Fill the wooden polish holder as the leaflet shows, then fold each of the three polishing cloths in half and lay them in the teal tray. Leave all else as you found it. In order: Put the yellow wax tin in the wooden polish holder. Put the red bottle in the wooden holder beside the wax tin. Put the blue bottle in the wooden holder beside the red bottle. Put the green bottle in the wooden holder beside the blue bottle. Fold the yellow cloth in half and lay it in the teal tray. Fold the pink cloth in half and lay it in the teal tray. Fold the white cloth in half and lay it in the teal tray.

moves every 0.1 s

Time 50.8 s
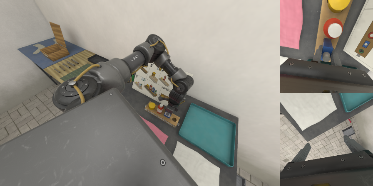C551 R617630219500600500578500562110e637534169 L553658332500600500556500583026e515555367

L500500500500500500514
hold
hold
hold
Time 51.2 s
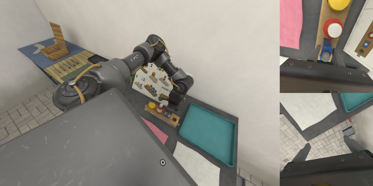C551 R617630219500600500578500562110e637534169 L553658332500600500556500583040e515555367

L499498500
L499491500
L500481500
L500467500
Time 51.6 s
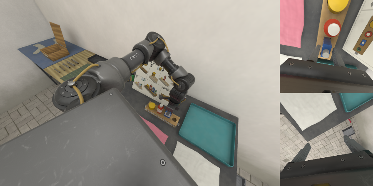C551 R617630219500600500578500562110e637534169 L553653332500600500556500583040e515553367

L497457502501501500500
L488459515502509500500
L476470530504519500503e470470514
L467481543505527501500e460477518
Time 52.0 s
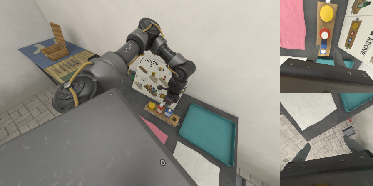C550 R617630219500600500578500562110e636534169 L547638340501600504569497572043e508541371

L464488547506530501500e456483518
L463490548506530500500e449487518
L463491546506530500500
L464490546506530500500
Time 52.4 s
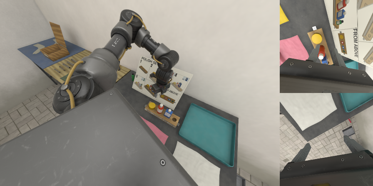C551 R617630219500600500578500562110e637534169 L532634358503599511592493538043e488535377

L464490547507530500503
L464490547507530500500
L463491547506531500504e432508504
L464490547506531500500e433511499
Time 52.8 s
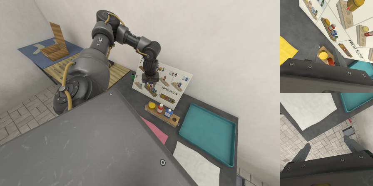C551 R617630219500600500578500562110e637534169 L520631375509598516600491502047e462536381

L464490546507530501500
L464490546507530501500
L464489546507531500500
L465490546506531500503
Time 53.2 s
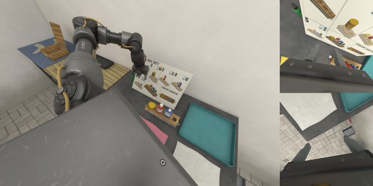C551 R617629219500600500578500562110e636534169 L504626395517597519590493456050e437540378

L465491546507530500500
L466494547507532500500
L469497548507533500500
L474502550506533499500
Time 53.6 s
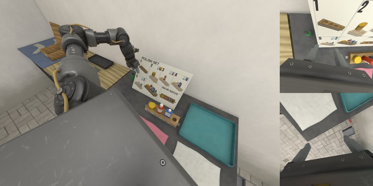C551 R617629219500600500578500562110e637534168 L491624414525595518563498422050e422545372

L478509551504532497500
L484518550503532495500
L489526548503532495500
L493532540503527496500
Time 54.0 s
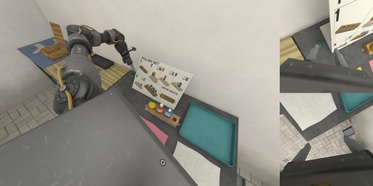C551 R617629219500600500578500562110e637534168 L484632434537593508524498403050e428547375

L496535529503521497500
L498530516502513498500
L500522506501507499500
L500513500
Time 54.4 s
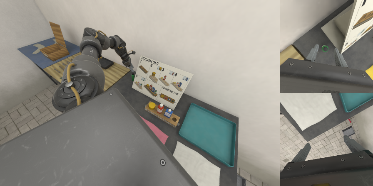C551 R617629219500600500578500562110e636534168 L483642440540591503508500400050e440552379

L500507499
L501502500500500500500
L501501500
hold
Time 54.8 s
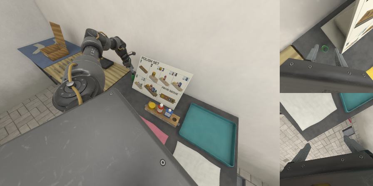C551 R617629219500600500578500562110e637534168 L483643440540591503508500400050e441553379

hold
hold
L500507499
L501515499
L501526499
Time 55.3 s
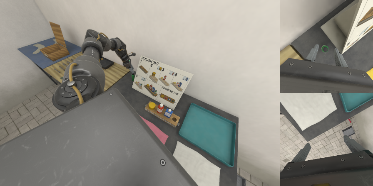C550 R617629219500600500578500562110e637534169 L483646440540591503508500400050e442554379

L500531500
L500531500
L500527500
L500520500
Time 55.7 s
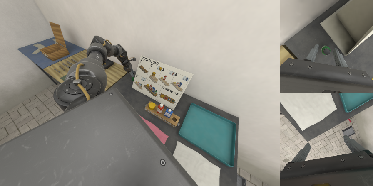C551 R617629219500600500578500562110e637534168 L483658439540591503508499400050e446562379

L500515499
L500508499
L500503500
hold
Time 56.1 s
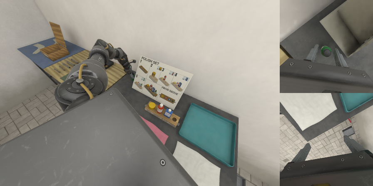C551 R617629219500600500578500562110e637534168 L483662439540591503508500400050e447565379

L500500500500500499474
hold
hold
hold
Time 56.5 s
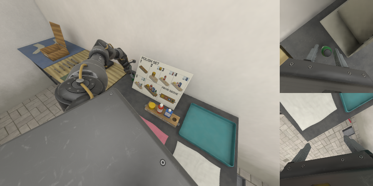C551 R617629219500600500578500562110e637534168 L483662439541591503508500400050e447565379

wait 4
L500500500500500500494
hold
hold
L500490500501500501500
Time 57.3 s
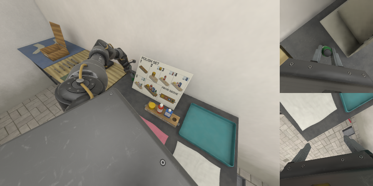C551 R617629219500600500578500562110e637534169 L483662439541591503508500400029e447565379

L500479500
L499463500501498501500
L497454497500496500500
L492451486500491500500
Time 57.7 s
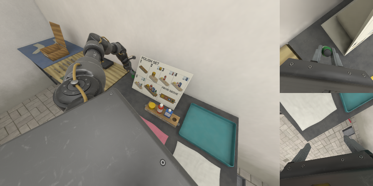C551 R617629219500600500578500562110e637534168 L483650439540592505511501401029e440556378

L486456473499486500500
L481461462499482500500
L481466457499480500500
L490472453500478500500
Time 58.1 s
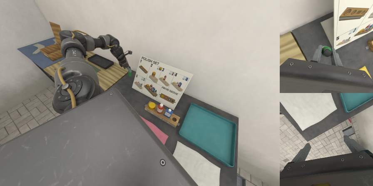C551 R617629219500600500578500562110e637534169 L477634426538592514533501406029e416551369

L503477451500475500500
L519484452499474500500
L531490455499473500500
L539495458499474500500
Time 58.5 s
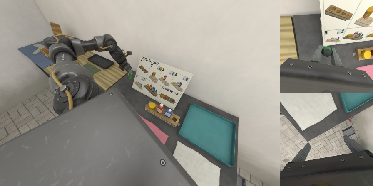C550 R617629219500600500578500562110e637534169 L482627408531592526563501422029e407553363

L542497460500474500500
L542498461500475499500
L541498461499475499500e568479533
L541498459499475500500e584475532
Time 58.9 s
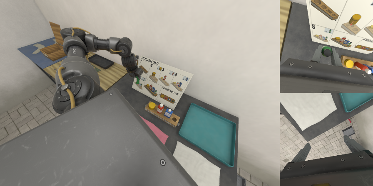C551 R617629219500600500578500562110e637534169 L498626392520591535586501449029e426547374

L541497460499475500500e600467525
L542499458499474500500e612460514
L540497460500474500500e617455498
L540496459500474500500e617457482
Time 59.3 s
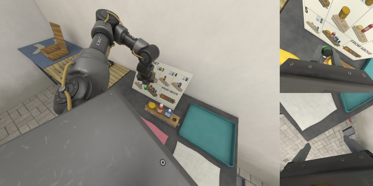C551 R617630219500600500578500562110e637534168 L515626376508591540598500480029e468533380

L539496459500474500500e605466471
L540497459500474500500e593477464
L540497458499474500500e582480457
L540498458499475500500e570486455
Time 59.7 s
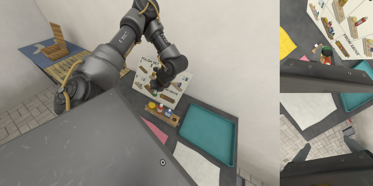C551 R617630219500600500578500562110e637534169 L530625360493591540599501515029e507522367

L541497458500475500500
L541497457500475500500e551496457
L540497458500475500500e545495456
L540498458500475499500e540500457
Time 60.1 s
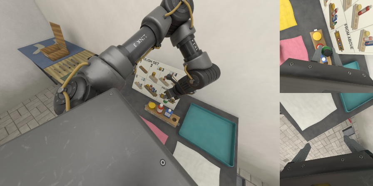C551 R617630219500600500578500562110e637534169 L547623343480591535588501548029e529519349

L540501458500475499500e535509462
L538510460499475500500e534518463
L533522465499476500500e530525468
L522538477500482499500e524536478
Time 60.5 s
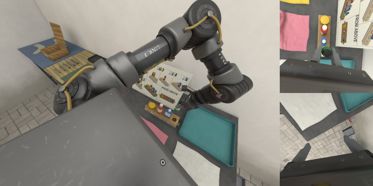C550 R617630219500600500578500562110e637534169 L562627327469591526566501575029e543525334

L511549489500489499500e517542488
L502548497500495499500e510540496
L499540500500497500500
L499529500
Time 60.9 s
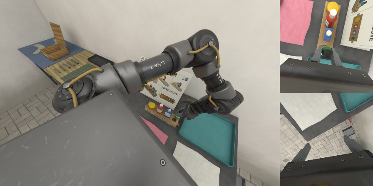C551 R617630219500600500578500562110e637534168 L565645324466591523557501582029e548541330

L499520500500499500500
L500511500
hold
L500501501
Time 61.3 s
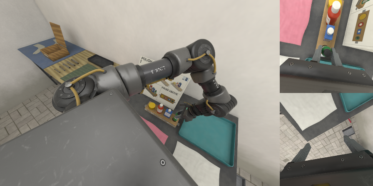C550 R617630219500600500578500562110e636534169 L564651324466591522556501583029e548546330

hold
hold
hold
L500500499
L499502500
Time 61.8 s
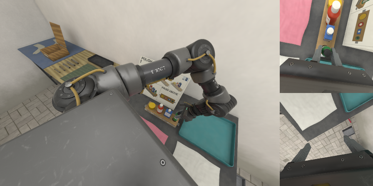C551 R617630219500600500578500562110e637534169 L565651324466591522556501583029e548546330

L498505500
L498506501
L499506501
L499506501
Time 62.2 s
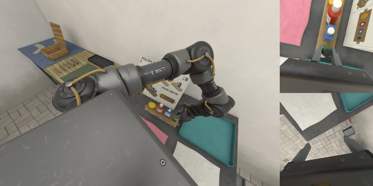C551 R617630219500600500578500562110e637534169 L564653324466591522556501583029e548547330

L500506500
L500506500
L500505500
L499506500
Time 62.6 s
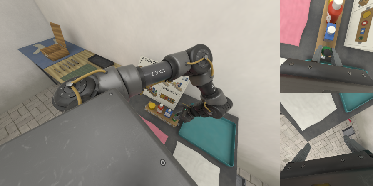C551 R617630219500600500578500562110e637534169 L564656325466591522556501583029e549549330

L500506500
L500506500
L500505500
L500506500
